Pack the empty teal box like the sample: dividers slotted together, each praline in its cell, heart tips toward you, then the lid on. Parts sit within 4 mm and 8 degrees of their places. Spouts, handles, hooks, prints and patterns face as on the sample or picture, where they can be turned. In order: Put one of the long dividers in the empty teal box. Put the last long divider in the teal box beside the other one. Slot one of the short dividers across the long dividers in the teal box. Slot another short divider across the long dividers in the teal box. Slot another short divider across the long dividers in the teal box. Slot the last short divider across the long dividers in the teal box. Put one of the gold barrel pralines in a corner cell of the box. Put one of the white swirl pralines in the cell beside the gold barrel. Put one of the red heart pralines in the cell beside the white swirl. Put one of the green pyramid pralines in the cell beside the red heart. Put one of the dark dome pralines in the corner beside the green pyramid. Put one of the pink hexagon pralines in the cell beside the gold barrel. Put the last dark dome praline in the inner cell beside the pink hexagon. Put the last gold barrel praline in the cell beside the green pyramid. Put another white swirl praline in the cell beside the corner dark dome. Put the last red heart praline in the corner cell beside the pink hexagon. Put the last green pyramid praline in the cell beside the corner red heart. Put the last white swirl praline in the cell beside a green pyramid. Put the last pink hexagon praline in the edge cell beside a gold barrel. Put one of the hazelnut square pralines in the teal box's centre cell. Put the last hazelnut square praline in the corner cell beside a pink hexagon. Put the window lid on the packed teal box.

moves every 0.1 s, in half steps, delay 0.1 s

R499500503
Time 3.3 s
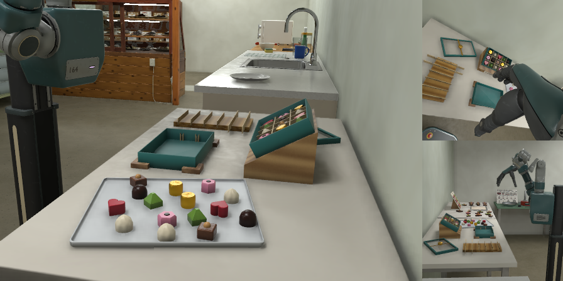C517 R457487573499600500590501456096t515488623i521606624m504606625r487607622l472604602e408443506

hold
Ri501500500r500489501l500498501
Ri502500500m501500500r500458494l502476507
Ri502500500m502500500r502437467l506446496
Rm502500500r503451448l507440468
Rl505463455
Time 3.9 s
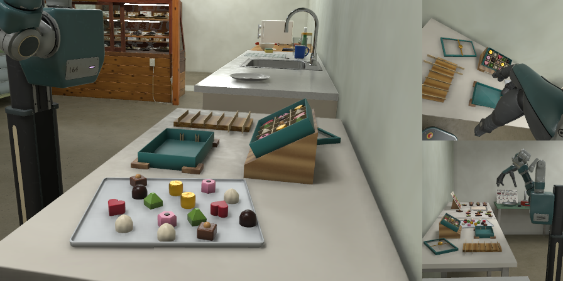C517 R457487573499600500590501456096t515488623i523605624m505606625r488561612l474575609e408443506

Rl501490466
Rl500500486
Ri500498501r500500495l500501494
R502506503t500506501i500491501m500494500
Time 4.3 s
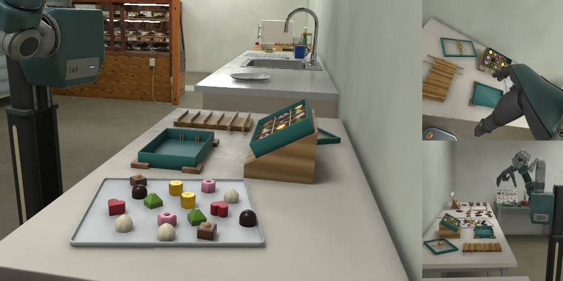C517 R457487573499600500590501456096t515488623i523606624m506606625r490540571l478538563e408443506

R512514507500498500500t500511501i500486501m500488500
R527528509500496500500t500512501i501488500m500488500
R542542513500494500500t500513500i501490500m500488500
R556556516500494500500t500512500i500489500m500488500
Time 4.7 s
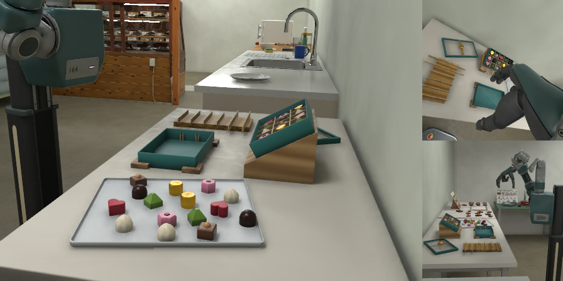C517 R459489574499600500590501457084t515496624i523593626m506597625r490540566l479539560e411444506

R568564520499492498500t500513500i500489500m500488500
R573570522499490498500t500512500i500489500m500488500
R576570522499490498500t500511500i500488500m500488500
R576570522500490500500t500510500i500487500m500488500e551532524
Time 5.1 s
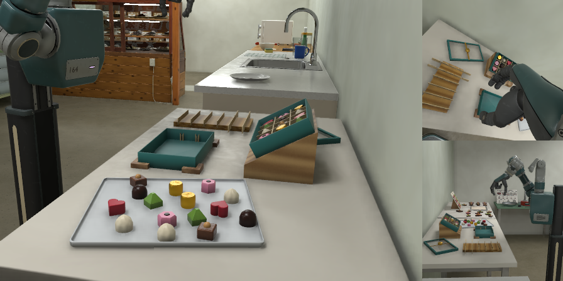C517 R474503577499600500593501463051t515514624i524578626m506580625r490540566l479539560e421449509

R575572520502490499500t500509500i500494500m500488500
R572572520501492497500t500509500i500494500m500495500e562554515
R572574520501492497500t500503500m500496500e573572510
R572578520499492498500t500504500m500498500e576584508
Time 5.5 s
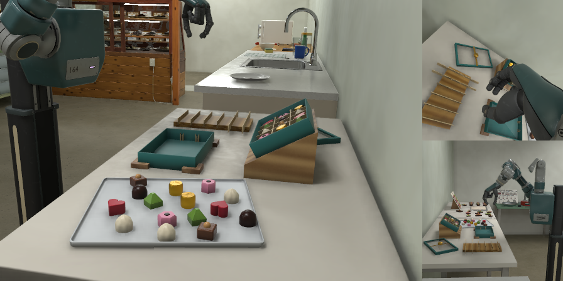C517 R490517581499600500595501469026t515525624i524567626m506567625r490540566l479539560e433457513

R570580519499490498500t500502499i500498499m500497499r500501499l500500499e573592505
R562582519501490497500t500503499r500501498l500500498e569606503
R559584517502492499500t500501500m500499500r500501500l501500500e560606504
R555586515502494499500i500501501m500500501r500500501e549606506
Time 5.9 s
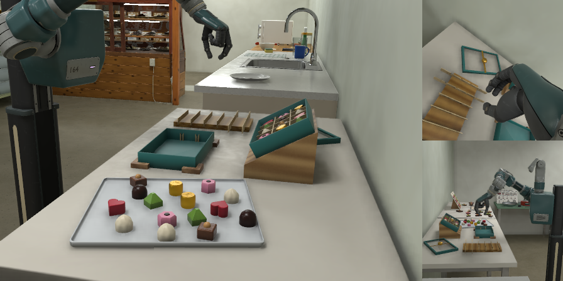C517 R504534585499600499597500475019t515529624i524563625m506564625r490540565l478539559e448476515

R552590514501494497500l500500501e541606509
R544596512501494497500i500501500e535616506
R535598510e526612507
R526596507499496498500e517604508
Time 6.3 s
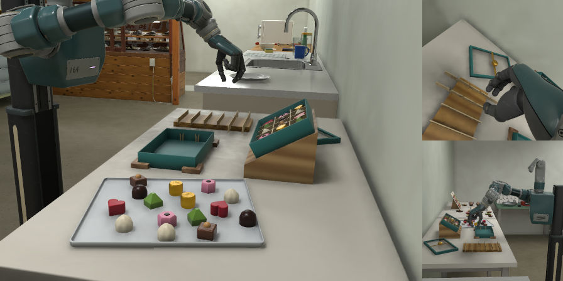C517 R516553588500600500598500479020t515529624i524564626m506564626r490540566l479539560e457499517

R518588505e509590506
R509572503e504576502
R503554501502500499500e501556502
R498532501e499534498
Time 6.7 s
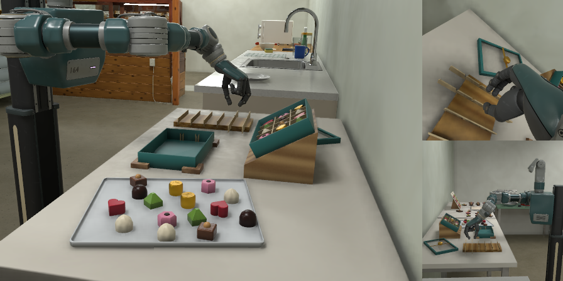C517 R520571589500600499598500481020t515529624i524564625m506564626r490540566l478539560e459517519

Re500510500
R497502499
hold
hold
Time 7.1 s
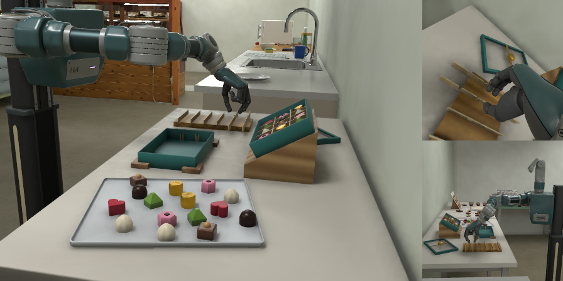C517 R520576589500600500598500481020t515529624i524564625m506564626r490540566l478539560e459521519

hold
hold
R497498499
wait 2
R496502500
R493518497e499528498
R493534493498502501500e495544492
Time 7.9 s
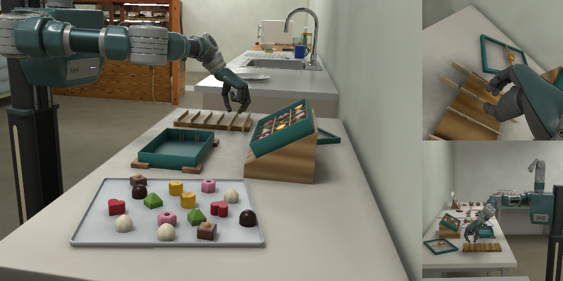C517 R520576589500600500598500481020t515529624i524564625m506564626r490540566l478539560e459521518

R495536492e496542498
R495526496
R497516499
R498512501
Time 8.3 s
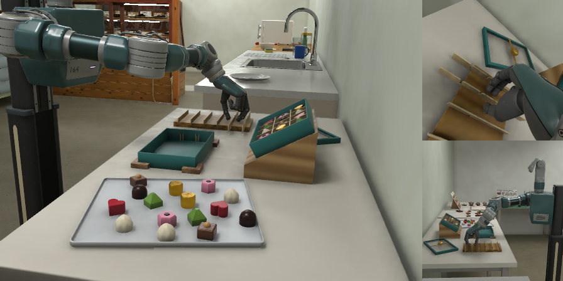C517 R519583588499600499598500480020t515529624i524564625m506564626r490540566l478539560e459528518

hold
hold
R498500501t500505500i500496500m500494500
R497494502500500500500
Ri500495500m500494500
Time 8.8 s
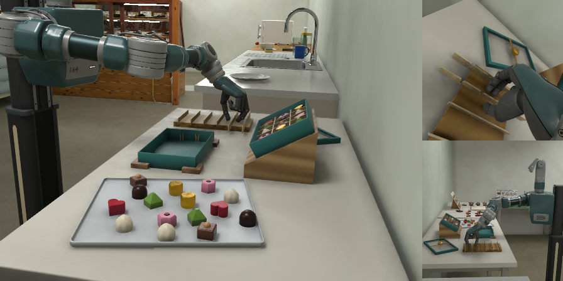C517 R519583588499600499598501480018t515530624i524563625m506563626r490540566l478539560e459529518

Rt500504500i500495500m500494499
Rt500504500i500495500m500494499
Rt500504500i500495500m500495500
Rt500504500i500495500m501500500
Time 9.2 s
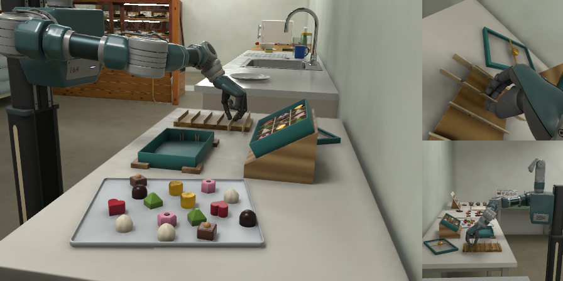C517 R519582588499600499598501480005t515536624i524557625m506554625r490540566l478539560e459528518

Rt500504500i500495500m500501500
Rt500501499i499499499m500498499
Rt500502499r500500498l500500498
Rm500497499r500500497
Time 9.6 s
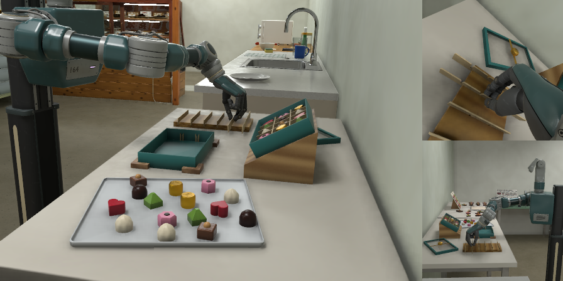C517 R519582588499600499598500480001t515538625i524553626m506554626r490540566l478539560e459528518

R497498499l501501498
hold
R497496499r500500499
R497490499l500500499
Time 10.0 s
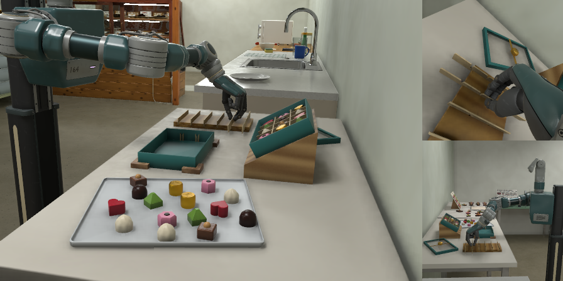C517 R519582588499600499598500480001t515538624i523554625m507553625r490540563l479540557e459528518

R498482501
R497476499
R496474498
R491466482
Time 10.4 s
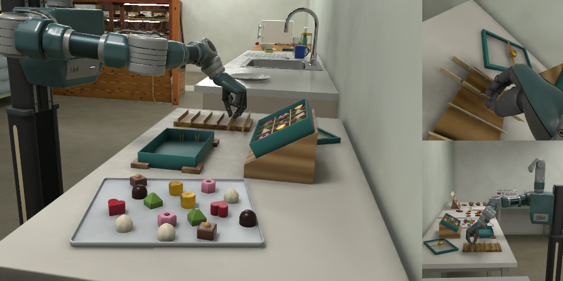C517 R519580588499600499598501480001t515538624i523554625m507553625r490540563l479540557e459527518

R483462463
R471462437
R463466417
R456472402e471496400
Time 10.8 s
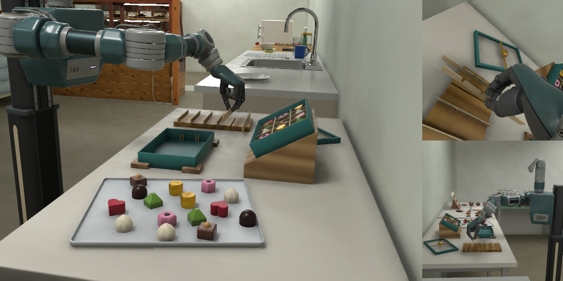C517 R517573583500600499598500480000t515538624i523554625m506553625r490540563l479540556e458523510

R453478397e463498395
R453486397
R454488396
R455488398
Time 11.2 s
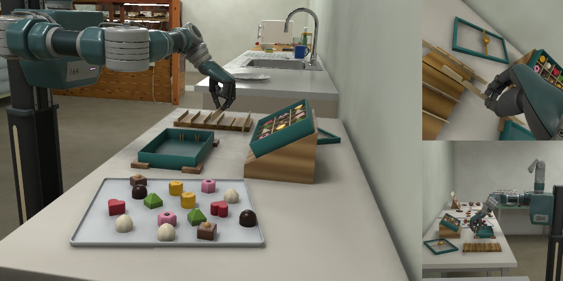C517 R508568563500600500598500480000t515538624i523554625m506553625r490540563l479540556e451521488

R453494397
R453498397
R454500396
R455506398
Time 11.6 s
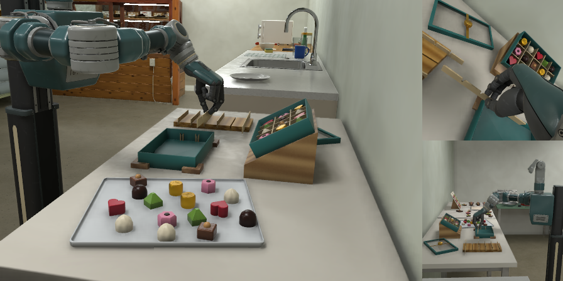C517 R498566538500600500598500480000t515538624i523554625m506553625r490540563l479540556e437520468

R456510402
R460516412
R467520426
R477524453
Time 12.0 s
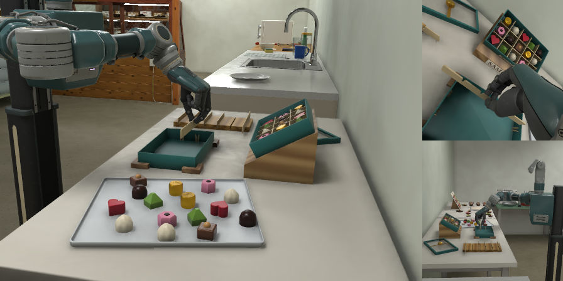C517 R489568518500600500598500480000t515538624i523554625m506553625r490540563l479540556e419521453

R489526479
R497518495
hold
hold
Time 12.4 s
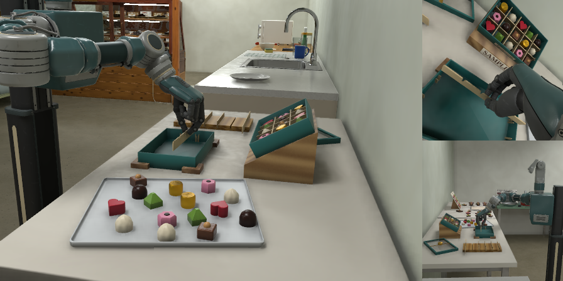C517 R486572511500600500598500481000t515538624i523554625m506553625r490540563l479540556e411524449

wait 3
R500498504
hold
R500500504
hold
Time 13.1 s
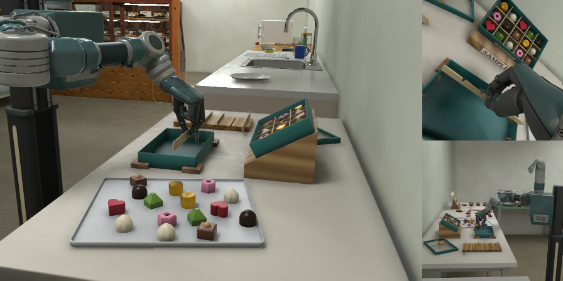C517 R486573511500600499598500480000t515538624i523554625m506553625r490540563l479540556e411524450

hold
R498500504503492501500
R497502502504486500500
R498506501
R498510501502496499500
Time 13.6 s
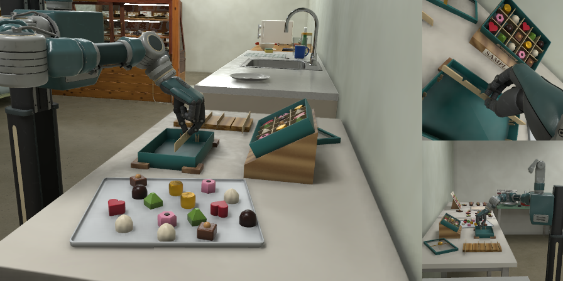C517 R486573511499600501599501484000t515538624i523554625m506553625r490540563l479540556e410524449

R498510501
R498508501
R498506501496500500500
R499506503494500502500
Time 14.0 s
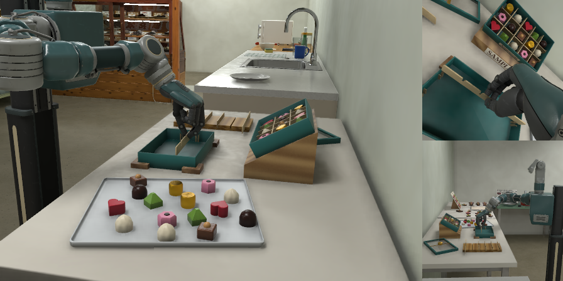C517 R486575511500600502599500487000t515538624i523554625m506553625r490540563l479540556e409525448

R500506504494500502500
R499506506496500500500
R499504506
hold
